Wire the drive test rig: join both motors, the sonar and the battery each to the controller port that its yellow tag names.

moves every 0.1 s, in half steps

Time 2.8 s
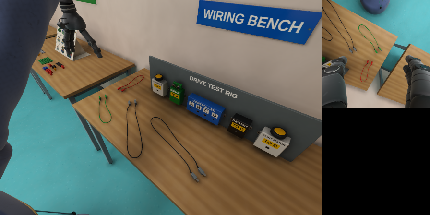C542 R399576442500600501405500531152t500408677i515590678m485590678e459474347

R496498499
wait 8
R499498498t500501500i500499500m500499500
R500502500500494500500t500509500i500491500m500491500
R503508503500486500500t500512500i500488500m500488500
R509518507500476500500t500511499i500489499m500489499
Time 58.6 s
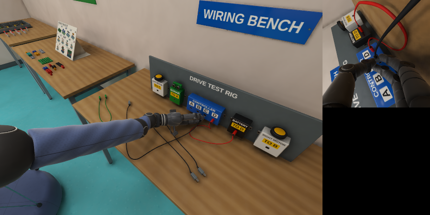C542 R548643389597512520479582553000t500489676i515515679m485501674e417564289

R507496510
R507496510501500502500
R505494512
R505492510500500500500
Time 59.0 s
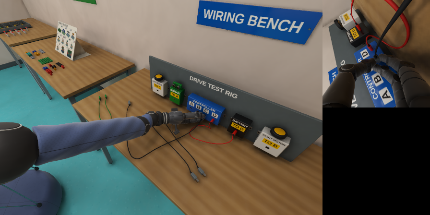C542 R550643392597513520478582553000t500489676i515515679m485501674e417565291

R509496511t500512494i500481491m500497498
R509496511t500515492i500478490m500495497
Rt500518491i500476489m500492496
R502494507t500521489i500474487m500490495
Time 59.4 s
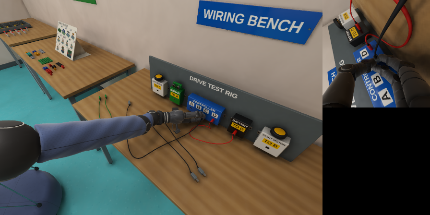C542 R551644393597513519478582553000t500489675i515514678m485500674e418565293

Rt500524487i500471486m500489494
Rt500527485i500469484m500487492
R503494505t500525486i500471485m500488493
R501494502t500512494i500485494m500494497
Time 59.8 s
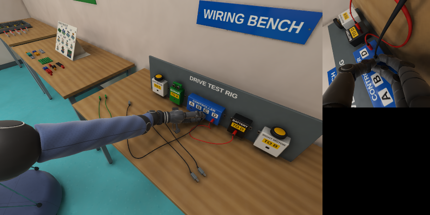C542 R551643393597514519478582553000t500490675i515514678m485498673e418565293

R496494499t500499500i500500501m500501500
R496494499t500498500i500501500m500502500
R496494499501498498500t500498500i500503500m500503501
R491494493501494498500t500497500i500503499m500504500
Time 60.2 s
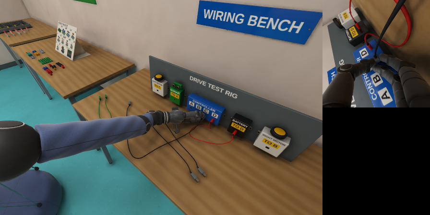C542 R551644393597513520478582553000t500487675i515517679m485500673e418565292

R487496488500490500500t500495500i500504499m500511502
R484496483500488500500t500495500m500513503
R484496483500486500500t500497501i500499500m500512504
R485498487500486500500t500498501i500498500m500508503
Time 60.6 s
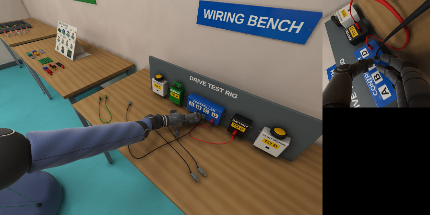C542 R548644390595513528474582551012t500482676i515520678m485513676e416564286

R490496491501486498500e493514479
R493496496501490498500m500503501
hold
hold
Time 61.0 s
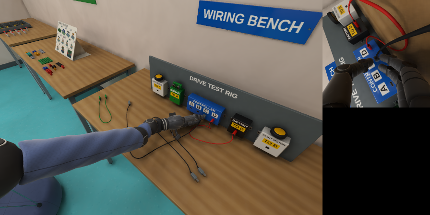C542 R547644389593513534471582549014t500481676i515518678m485517678e416565282

hold
hold
R498494499
hold
R498494501
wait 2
Rt500501500i500499500m500503500
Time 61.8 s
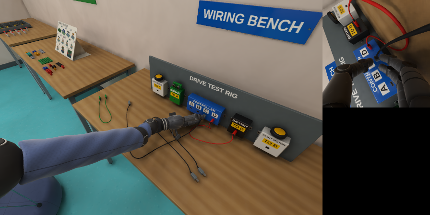C542 R547644389593513534471582549014t500481676i515518678m485517678e416565282

Rt500511498i500488497m500505500
hold
Ri500491498
hold
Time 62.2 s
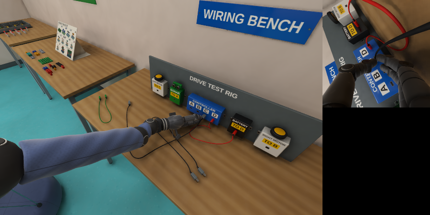C542 R547644389593513534471582549001t500492674i515508676m485522678e416565282

hold
hold
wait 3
R501494502
R504494507
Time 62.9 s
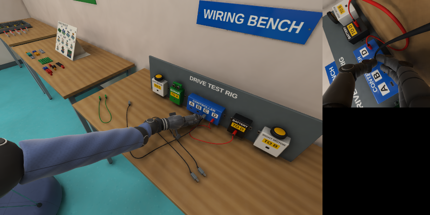C542 R547644389593513534471582549001t500492674i515508676m485522678e416565282

R507494510t500501500
R511494513
R515496515t500502500i500499500
R518496518t500502501i500500501
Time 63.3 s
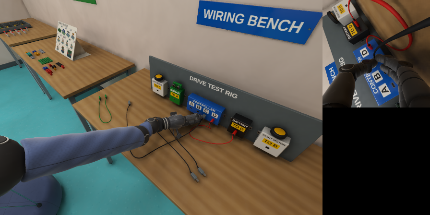C542 R548643390593513534471582549000t500492674i515506674m485522678e416566284

R517496521i500500502
R516498525t500502502i500500503
Rt500501502
R519496522
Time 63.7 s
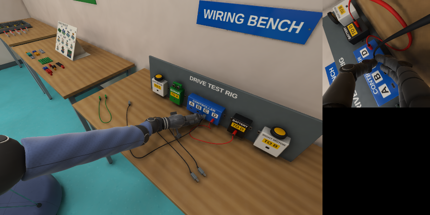C542 R548644390594513533472582549000t500492675i515505675m485522678e416566284

hold
hold
R521496523
R522494523
R519496526
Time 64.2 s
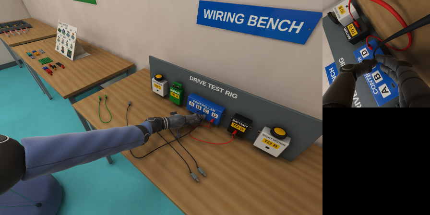C542 R548643390594513533472582549000t500492675i515505675m485522678e416566284

R516498530
hold
R520496524
Rt500501498i500501500
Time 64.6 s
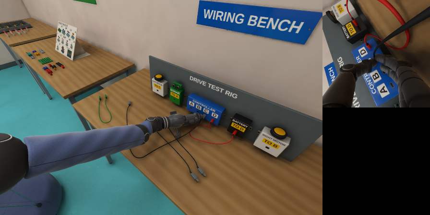C542 R548644391594513533472582549000t500492676i515506675m485522678e416566285

Rt500502497i500502499
Rt500503496
Ri500502502
Rt500489504i500512506m500495500
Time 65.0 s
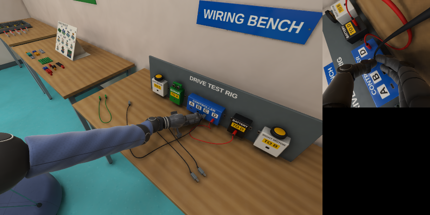C542 R549644391594513533471582549001t500491672i515507672m485522678e416566286

Rt500487505i500514507
R513490514t500485506i500517508m500496500
R509488511t500490504i500520510
R506486508t500499501i500524511
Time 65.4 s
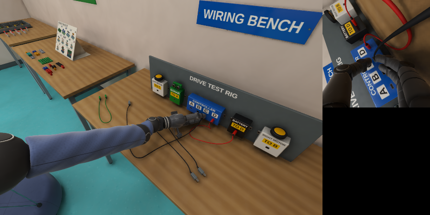C542 R549644392593513533471582549013t500476678i515506671m485518678e416566286

R501488504t500504499i500526511
R493490504t500505498i500528511
R477492506502496501500i500527510
R460494507501496502500i500510503
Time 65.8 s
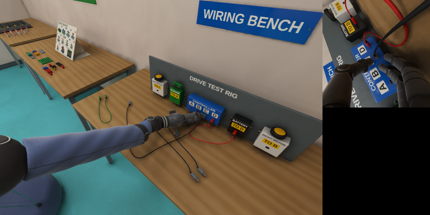C542 R546644393593514535469582549022t500480677i515533683m485518678e416566284

R440488506504494507500i500490497e491484466
R425482514508490515500i500485495
R416480524512486522500
R412484531515482529500
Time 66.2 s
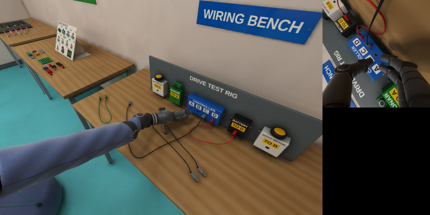C542 R530641396587523543456573552015t500481677i515519679m485518678e413562273

R412484537513480533500i500498499
R410486539513478535500
R410488539512478537500e489480466
R410490539512478539500
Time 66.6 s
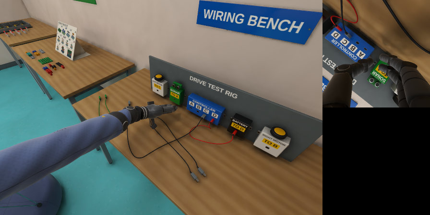C542 R510639405572538558431554549015t500481677i515518678m485518678e410558262

R410490539509476540500
R410492539507476540500
R410494537507478540500
R410496539505478539500
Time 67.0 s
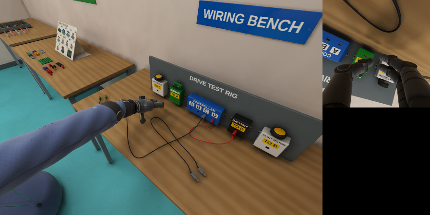C542 R491639414548551571412528539015t500481677i515518678m485518678e408556257

R412496539503478540500
R411498541501478540500e511488520
R411500541499478539500
R411500541499478539500
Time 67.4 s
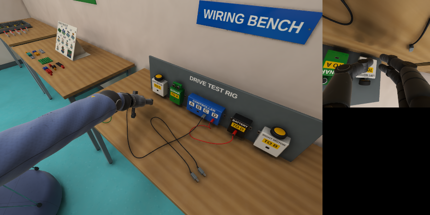C542 R471640423520561577403501525015t500481677i515518678m485518678e409554260

R411504541497476541500
R413504542497476541500
R421506536496480536500
R433506531496484530500e518494547
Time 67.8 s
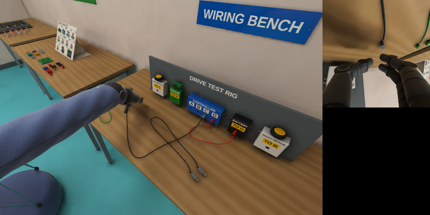C542 R455642430494564577403477511015t500481677i515518678m485518678e412554268

R452502522496488522500
R469498514497492512500
R482498505498496506500
hold
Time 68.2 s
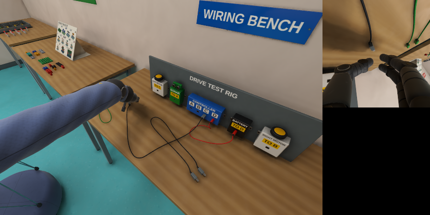C542 R447643433482564574406467506015t500481677i515518678m485518678e414553273

hold
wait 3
R498498501
hold
hold
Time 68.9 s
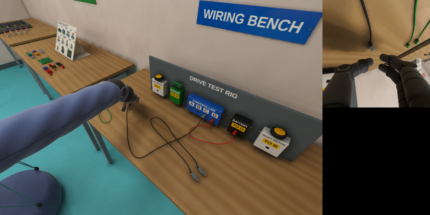C542 R447643434482564574406467506015t500481677i515518678m485518678e414553274

hold
R499512502500498500500
R501526504
R503532505
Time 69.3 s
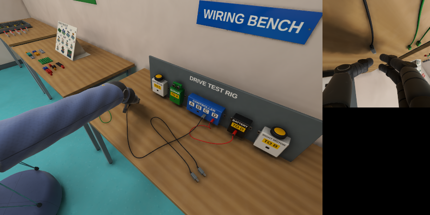C542 R448647435481564574406467505015t500481677i515518678m485518678e414554276

R502530501
R500524500
R498520499500500500500
R496518499
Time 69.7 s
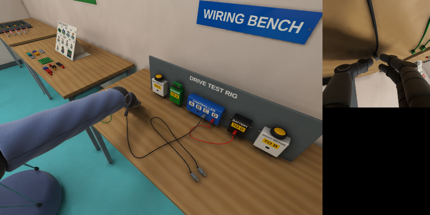C542 R448653435481564574406467505015t500481677i515518678m485518678e415556277

R496514499
R498508499
hold
Rt500498501
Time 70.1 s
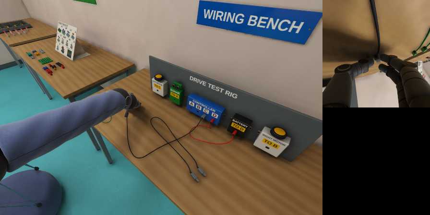C542 R449654435482564575406467505012t500483676i515518678m485518678e415557278

Rt500497501
hold
Rt500501501i500496500m500496500
Rt500502501i500495500m500495500
Rt500503501i500495500m500495500
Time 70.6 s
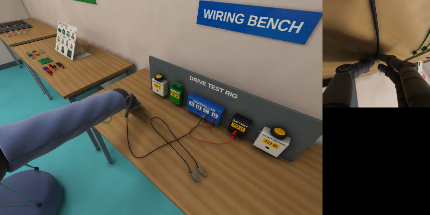C542 R449654435482564575406467505007t500485676i515516678m485514678e415557278

Rt500503501i500495500m500495500
Rt500498501i500499500m500495500
Rm500495500
Rt500511495i500490496m500492496
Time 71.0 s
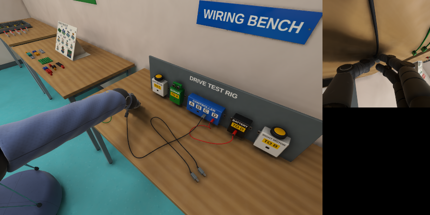C542 R449654435481564574406467505004t500486676i515515678m485508678e415557278

Rt500523489i500481492m500485492
Rt500531482i500473487m500479488
Rt500527484i500472487m500484491
Rt500526485i500471486
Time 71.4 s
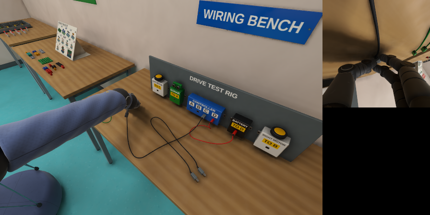C542 R449654435481564574406466505000t500491674i515515678m485500673e415557278

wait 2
R494498498
R494490498
R498478501501502496500
R501466504503506490500t500521489i500474488m500490495
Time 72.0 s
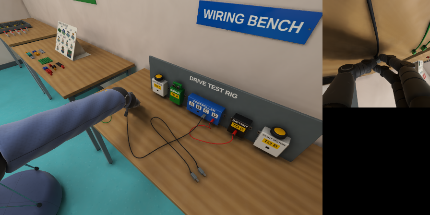C542 R449652435483564575405468506000t500491674i515515678m485500673e415557277

R505462506503512482500t500516492i500478490m500494497
R510464509503516474500t500511496i500482493m500498499
R513468514504522466500t500509497i500484494m500499500e497492482
R514472517503526461500t500510496
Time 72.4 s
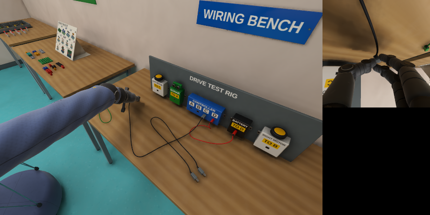C542 R452645438508563577402489519000t500490676i515515679m485501675e413555272

R516476517501526459500t500514493i500481492m500496498
R516480515500526458500t500517491i500479490m500493496
R516482517498526458500t500520490i500476489m500491495
R518484518498526458500t500522488i500474488m500489494
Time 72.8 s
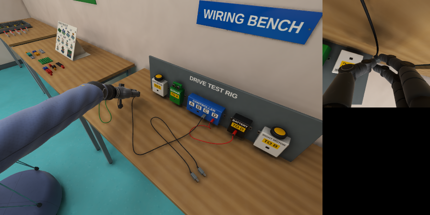C542 R457641441541556572409518537000t500490675i515515679m485500674e414555274

R517486520495528459500t500525486i500471486m500487493
R517490520491528460500t500526485i500470485m500486492e516504567
R517492520489528459500i500469485e520504576
R517496520489528459500e519508585
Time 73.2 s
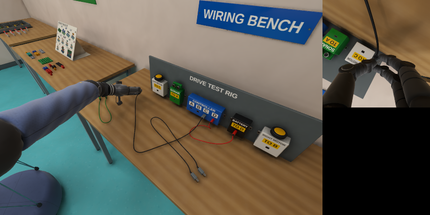C542 R462639445569544557428546552000t500491675i515515678m485499674e417556286

R517500520486528461500
R519500520484528460500
R519502520482528462500
R517504520479526463500
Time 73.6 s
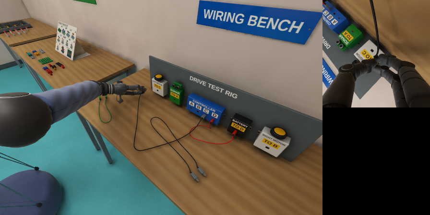C542 R468639448589528537455569556000t500491675i515515678m485499673e419558307

R515504519480524467500
R514504517483522472500
R509506511487518480500
R506502508491512487500
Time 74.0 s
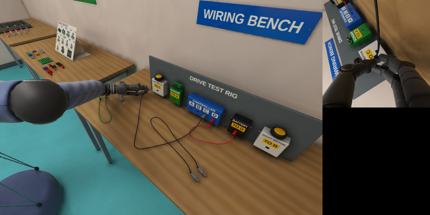C542 R471640451597514521476582553000t500491675i515515678m485499673e419561326

Rt500523487i500470485m500488493
R498498501499502498500t500518491i500474488m500492496
Rt500513494i500478490m500496498
Rt500509497i500482493m500499500
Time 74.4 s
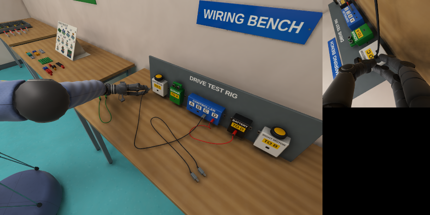C542 R471641451597513520479583552000t500490675i515515679m485500674e419562328

Rt500509496
R498496499
R501496498
hold
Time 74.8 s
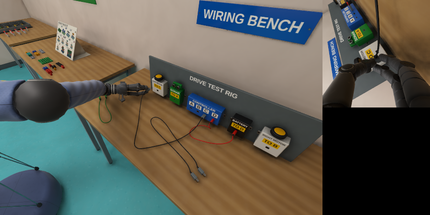C542 R472641451597513520479583552000t500489676i515515679m485501674e419562328

hold
hold
R511500491
R526504482499500498500
R528504481499500496500
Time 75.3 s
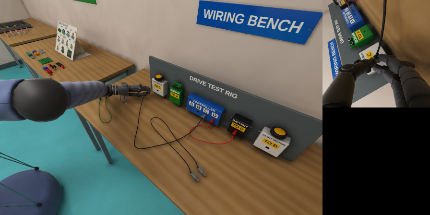C542 R475642449597512519479583552000t500489676i515515679m485501674e419561328

R523504486
R520502487501500498500
R518502488
R514500496
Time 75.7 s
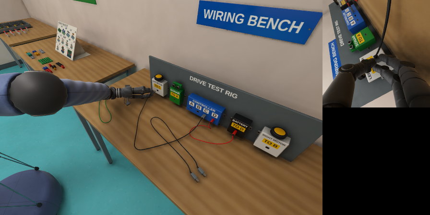C542 R480643446598510520481583552000t500489676i515515679m485501674e419557329

R509498498
R507498504
R508496509
R507496510
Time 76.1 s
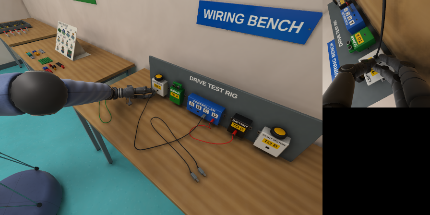C542 R483644447597510520481583552000t500489676i515515679m485501674e419558330

R507496510
R507496510
R507496510
R509496511t500512495i500480491m500497498
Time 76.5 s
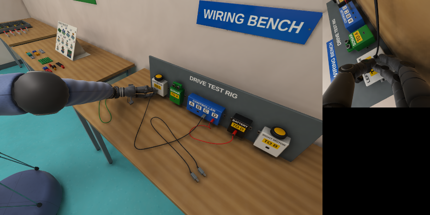C542 R484644449598510520481583552000t500489676i515515679m485501674e418559331

R511496512t500515493i500478490m500494497
R508496509t500518492i500476489m500492496
Rt500521490i500474488m500490495
Rt500524487i500472486m500489493
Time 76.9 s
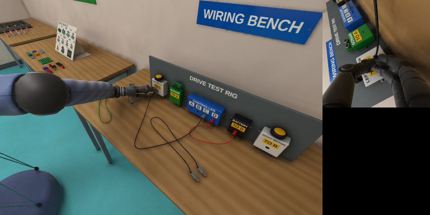C542 R485643450598511519481584551000t500490675i515514678m485499674e418559332

Rt500527485i500470484m500487492
R505496504501500498500t500520490i500476489m500490495
R502496501t500507497i500492497m500497499
R499496498t500499500i500501500m500501500
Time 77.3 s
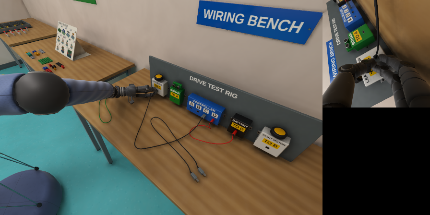C542 R485644450598510519481584551000t500489675i515515678m485499674e418559332

R499496498t500498500i500502500m500503500
R497494497500496500500t500497500i500503500m500504500
R490494493500492500500t500496500i500503499m500505500
R485496485500490500500t500495501i500504500m500512503
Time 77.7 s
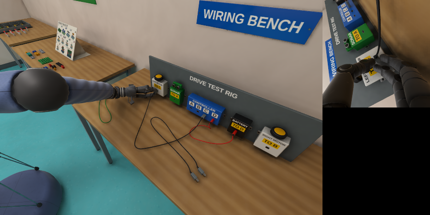C542 R484644450597510522480584551002t500486675i515518678m485503674e418556332

R484496485500488500500t500496501i500502500m500513504
R485498485500486500500t500497501i500499500m500511503
R489498488500486500500m500506502
R492496491500488500500i500498500m500503501e498470506
